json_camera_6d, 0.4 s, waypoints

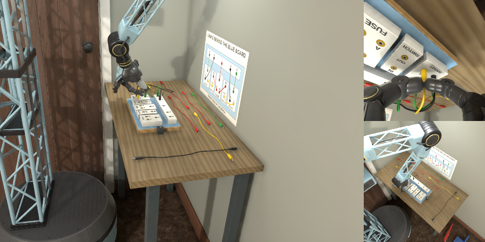R -211 -132 1452, 17 64 75, -84 -30 45, 0, tips 0 -13 157, 30 113 166, 0 9 159, -30 114 165. Camera 616, 8 -89 -44
{"arm": {"position": [-0.211, -0.132, 1.452], "rotation": [-0.511, 0.705, -0.492, -0.843, -0.297, 0.449], "gripper": 0.000, "thumb": [0.000, -0.013, 0.157], "index": [0.030, 0.113, 0.166], "middle": [0.000, 0.009, 0.159], "ring": [-0.030, 0.114, 0.165]}}

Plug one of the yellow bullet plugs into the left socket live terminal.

{"arm": {"position": [-0.223, -0.148, 1.419], "rotation": [-0.511, 0.704, -0.494, -0.843, -0.298, 0.448], "gripper": 0.002, "thumb": [0.000, -0.015, 0.157], "index": [0.030, 0.116, 0.163], "middle": [0.000, 0.012, 0.160], "ring": [-0.030, 0.117, 0.163]}}
